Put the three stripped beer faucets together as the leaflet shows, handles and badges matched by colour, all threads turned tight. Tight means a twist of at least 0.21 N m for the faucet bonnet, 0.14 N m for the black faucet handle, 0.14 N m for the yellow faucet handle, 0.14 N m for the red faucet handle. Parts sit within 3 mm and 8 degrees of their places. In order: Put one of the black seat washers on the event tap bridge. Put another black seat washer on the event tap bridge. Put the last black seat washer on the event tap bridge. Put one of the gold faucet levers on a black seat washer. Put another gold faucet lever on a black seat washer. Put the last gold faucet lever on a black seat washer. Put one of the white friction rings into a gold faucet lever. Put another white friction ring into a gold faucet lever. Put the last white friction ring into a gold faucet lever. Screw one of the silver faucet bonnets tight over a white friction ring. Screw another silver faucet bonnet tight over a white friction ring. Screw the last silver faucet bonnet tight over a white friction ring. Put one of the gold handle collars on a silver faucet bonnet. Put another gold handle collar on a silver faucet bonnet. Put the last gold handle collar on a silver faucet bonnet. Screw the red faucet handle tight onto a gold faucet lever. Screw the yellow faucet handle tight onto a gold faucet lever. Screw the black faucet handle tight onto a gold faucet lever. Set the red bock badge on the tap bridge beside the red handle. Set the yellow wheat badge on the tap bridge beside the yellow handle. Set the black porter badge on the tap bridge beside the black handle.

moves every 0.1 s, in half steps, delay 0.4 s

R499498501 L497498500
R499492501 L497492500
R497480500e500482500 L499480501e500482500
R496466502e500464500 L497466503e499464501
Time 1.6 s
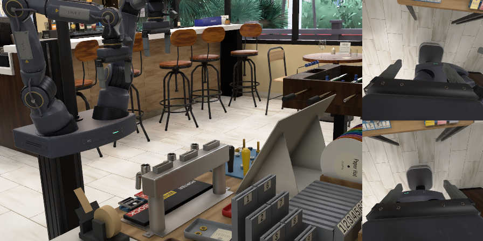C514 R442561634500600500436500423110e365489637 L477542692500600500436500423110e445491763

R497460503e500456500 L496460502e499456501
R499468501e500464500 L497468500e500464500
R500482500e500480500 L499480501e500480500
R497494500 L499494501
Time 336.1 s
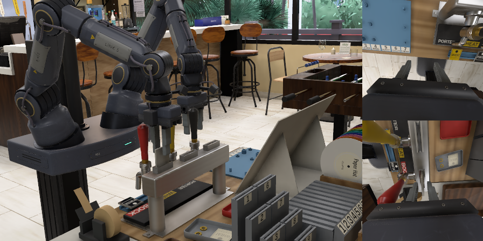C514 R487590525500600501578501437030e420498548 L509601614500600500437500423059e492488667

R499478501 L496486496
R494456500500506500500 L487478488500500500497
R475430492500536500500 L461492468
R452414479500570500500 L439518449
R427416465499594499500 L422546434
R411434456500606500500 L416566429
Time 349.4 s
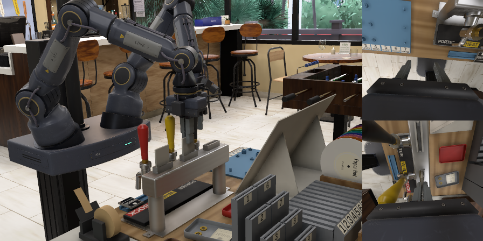C514 R504590546500600500578500437004e433500559 L510601613500600500437500423059e501494675

hold
hold
hold
hold
hold
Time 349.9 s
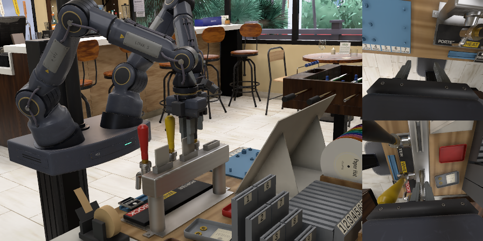C514 R504590546500600500578500437018e433500559 L510601613500600500437500423059e501494675

hold
R499482501 L493484496
R496460499500504500500 L484472485500500500497
R482434490500522500500 L459478461
R465418477500542500500 L434494436
R438418459500562500500 L416512417
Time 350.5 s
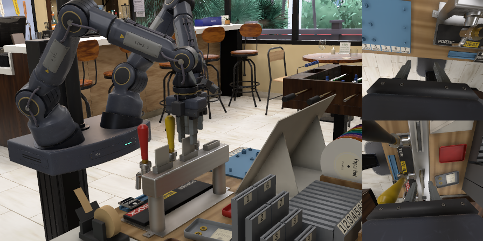C514 R504590546500600500578501437030e433500559 L509601613500600500437500422059e501494675

R416430444500576500500 L408528408e520528392
R402450435500582500500 L406540407e513536383
R396462430500582500500 L408546408e498540378
R395472429500580500500 L411550413
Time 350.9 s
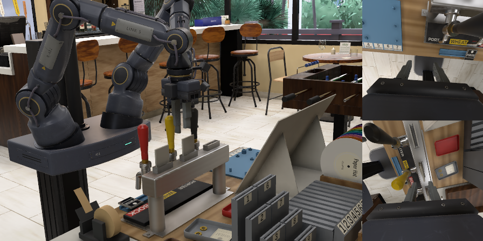C514 R499575542500600500562500421030e428495560 L499598603500600500437500422056e500493669

R395480429501582501500 L413556415
R393486427501582501500 L413564415
R395490429499578501500 L418568417
R408494441499562501500 L432568432e463562409
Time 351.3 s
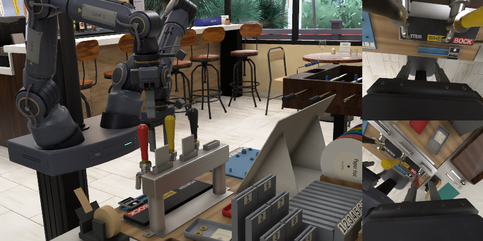C514 R478564527501600500505500400030e411487561 L480607582500600500437501422056e502501644

R425496452499542501500 L449564449
R451496468499520501500 L471548472
R469498481 L488534487
R487498494 L497516497
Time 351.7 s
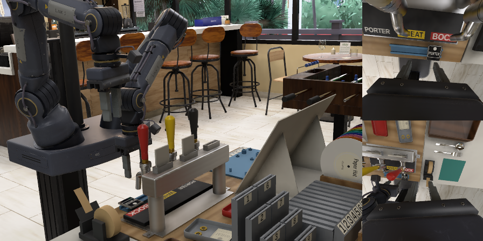C514 R456562511501600500448500414030e398484560 L462622564501600501437501422056e494511618

R496498502500500500500
L500498503
hold
hold
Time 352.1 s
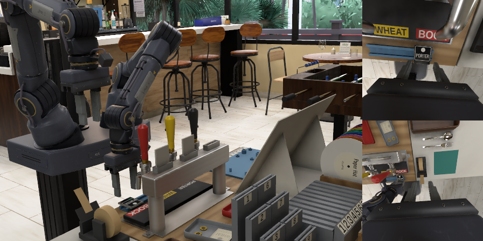C514 R446562504500600500437500422030e394484560 L456632558501600500437500422056e489521607

hold
R502498504 L502498504
R503498505
hold
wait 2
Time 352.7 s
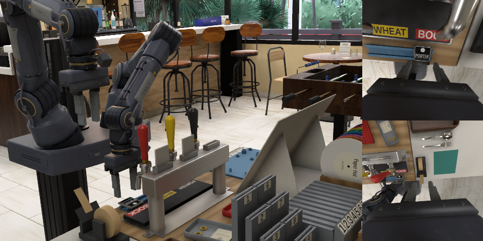C514 R446562504500600500437500423030e394484560 L456632558500600500437500423056e489521607

L498498506
L496502507
L498512506
L499522504
L499528501
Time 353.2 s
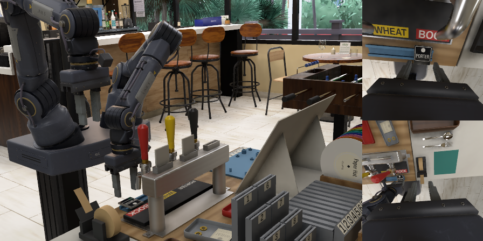C514 R447562504500600500437500422030e394484560 L456632558500600500437500423056e489521607

L499528501
L500520503
L500510503
hold
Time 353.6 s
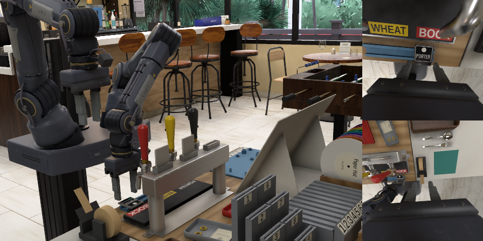C514 R447562504500600500437500422030e394484560 L456635559500600500437500422056e488522606

hold
L499498501500500500460
L500498503500500500460
L500500503500500500460
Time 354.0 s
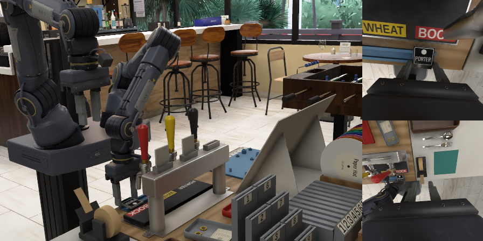C514 R447562505500600500437500422030e394484560 L456639559500600500437500422056e488525604

hold
L499498501500500500490
L499498501500500500490
L500500503500500500490
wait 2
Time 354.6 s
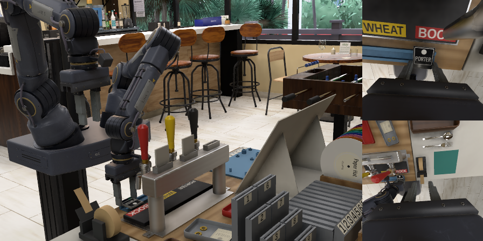C514 R447562505500600500437500422030e394484560 L456639559500600500437500422051e488525604

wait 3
L499482504
L499462504499504499500
L501430508491524492500e505452534
R502496507 L504404517484544485500
R510494516501500499500 L512386526478556483500
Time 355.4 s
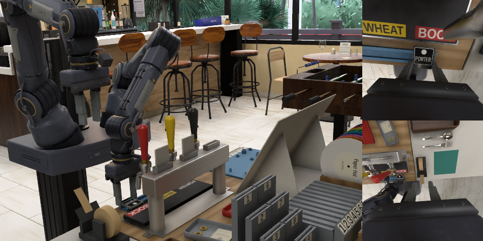C514 R447562504500600500437500422030e394484560 L456639559500600500437500422050e488525604

R522490533504500496500 L518384532475560483500
R543484560515500489500 L528380532472562486500
R562478584526500480500 L537384530471562490500
R571468595531500474500 L551390524470562495500e552460647
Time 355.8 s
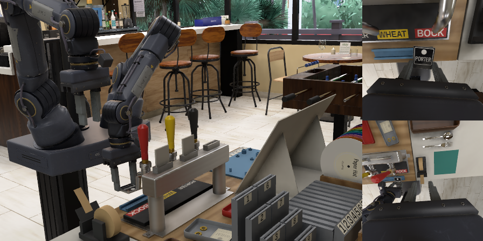C514 R447562505500600500437500423030e394484560 L456625560506600493424499435050e488514611

R573460596532500472500 L561398519469560496500e557484649
R569466591531500474500 L563412513472554499500
R565476587530500475500 L561422506473552503500
R562482584528500477500 L564428500475550507500
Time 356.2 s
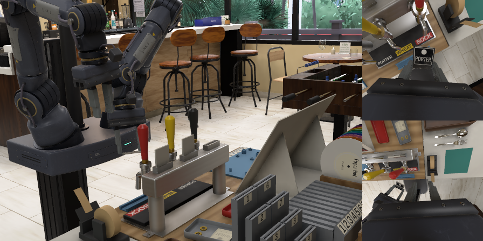C514 R457558519511598514438518424030e393483561 L463596567505594466402499482050e495494645

R563486585527500476500 L569432497476550509500
R565488587527500476500 L572434497477550511500e594612559
R559488581527500478500 L571440498477546514500
R550490568523500480500 L564452503481540513500
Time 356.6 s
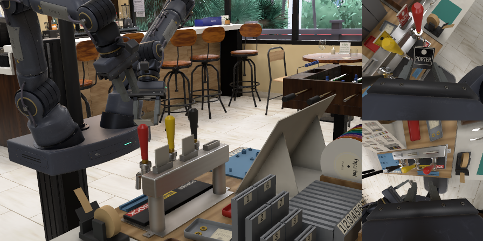C514 R470552536526591533443542430030e392483561 L475580570490586450402500519050e503496666

R534492549515500486500e513500503 L546466503489526509500
R517496529 L526482504495510506500
R507496514 L511492502
hold
